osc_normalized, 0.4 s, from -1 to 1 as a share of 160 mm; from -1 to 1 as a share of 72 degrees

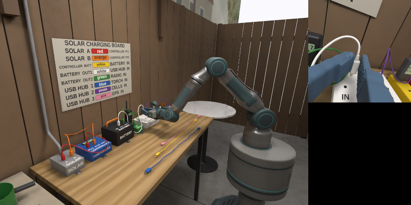R 683 318 125, 99 -7 -9, -7 -100 2, 11. Base. Camera -163 1153 513, 65 -71 -27, -74 -67 0

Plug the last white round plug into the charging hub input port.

[0.062, 0.009, -0.173, 0.004, -0.017, -0.039, 0.99, 0.000, 0.000, 0.000]
